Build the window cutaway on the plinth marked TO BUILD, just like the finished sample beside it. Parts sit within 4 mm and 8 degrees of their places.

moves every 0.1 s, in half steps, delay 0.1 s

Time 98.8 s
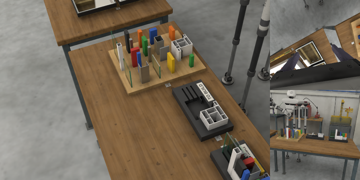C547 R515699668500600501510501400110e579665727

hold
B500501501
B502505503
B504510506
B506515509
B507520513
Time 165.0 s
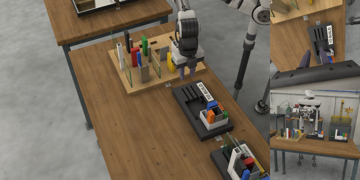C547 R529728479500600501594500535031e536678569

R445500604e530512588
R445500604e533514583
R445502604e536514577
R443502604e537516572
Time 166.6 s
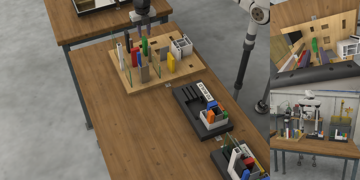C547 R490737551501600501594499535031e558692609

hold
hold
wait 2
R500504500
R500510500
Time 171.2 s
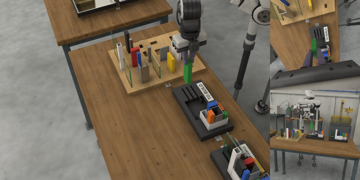C547 R535709469500600502594500535016e537667555

R553506403e496490405
R549524411e497500415
R542546423e496514426
R527564449e493524453
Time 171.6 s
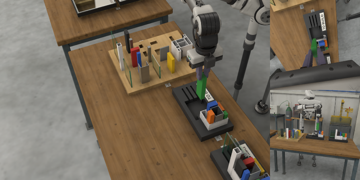C547 R546714449499600502594500535016e536667537

R514566474e490528477
R505554493e490524495
R501536499e494516500
R500518500
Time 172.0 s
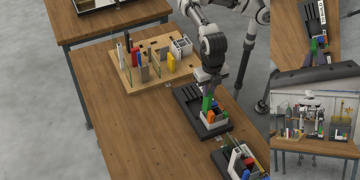C547 R548724446499600502594500535016e535672534

hold
hold
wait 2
R500504500
R500508500
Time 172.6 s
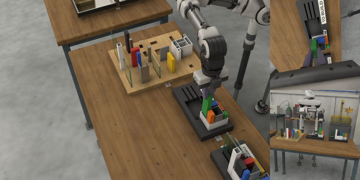C547 R548725445499600502594500535016e535672534

R500512500
R500512500
R500512500
R500510500
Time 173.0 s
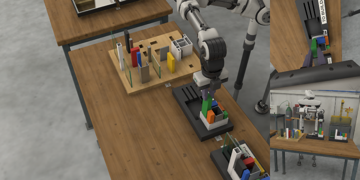C547 R548728445499600502594500535016e534674534

R500506500
hold
hold
R500516500
R500528500
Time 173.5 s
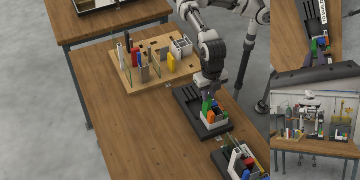C547 R548729445499600502594500535016e534674534

R500546500
R500562500e493522501
R500570500e492526499
R500570500e492528499
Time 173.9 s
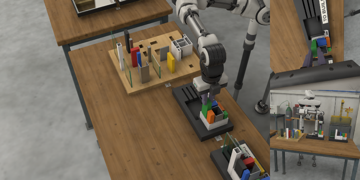C547 R548738446499600501594501535016e533677534

R500562500e492530497
R500548500e495522497
R500520500e497510500
R500502500e501496499
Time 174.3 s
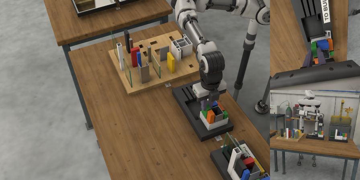C547 R548742446499600501594501535016e532680534

R500500500e501496499
hold
hold
R500500500501500499510
hold
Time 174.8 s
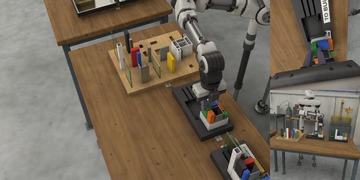C547 R548742446499600502594500535016e532679534

hold
hold
hold
hold
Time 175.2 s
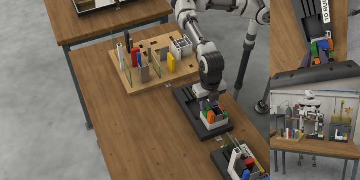C547 R548742446499600502594500535026e532679534

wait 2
R500490500
R500476500500500500540
R498452507500500500540
R497438521500500500540
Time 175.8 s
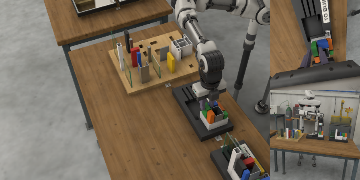C547 R548737446500600502594500535026e533678534

R493440549500500500540e507468553
R491454580500500500540e508472581
R487476600500500500540e508486603
R485494607500500500535e509502610
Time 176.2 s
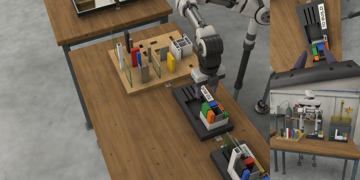C547 R546728457499600502594500535069e534673549

R483508608e513512611
R486514608e520514610
R486516608e526518608
R485514607e533518607
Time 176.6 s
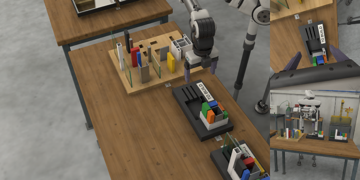C547 R543729479500600502594500535096e538675571

R485514607e540522609
R486516608e549522606
R486516608500500500500e556526603
R486516608e563526599
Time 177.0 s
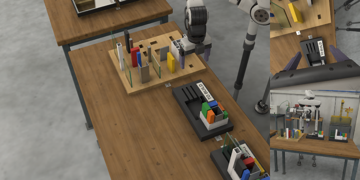C547 R540732501500600502594500535096e548680593

R485514607
R485514607
R485516610e579532580
R486516608e583528573
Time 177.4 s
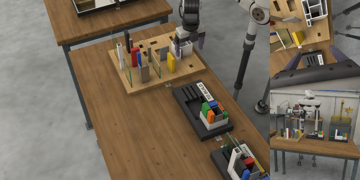C547 R538735522500600501594499535096e562687611

R486518608e585528566
R487522603e582530556
R489534587
R490544565
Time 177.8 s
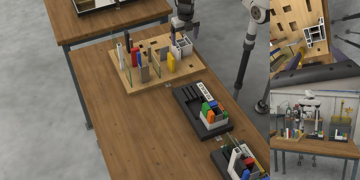C547 R535741545501600501594499535096e579694623

R495542537
R496532514
R500516503
R500506500
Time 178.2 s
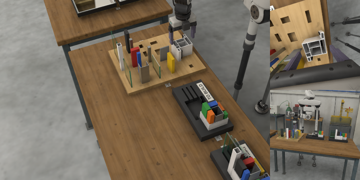C547 R534747550501600501594499535096e583698625

hold
hold
hold
R500506500
R500514500
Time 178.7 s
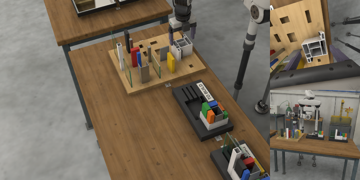C547 R534748550501600501594499535096e583698625

R500526500
R500534500
R500532500
R500522500
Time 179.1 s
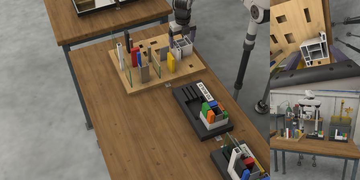C547 R534754550501600501594499535096e583702625

R500510500
Re499496499
hold
R500500500500502500460
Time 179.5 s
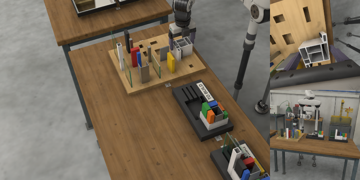C547 R534754550501600501594499535096e583702626

R501502499500500500460
R500500500500500500460
hold
R500500500500500500460
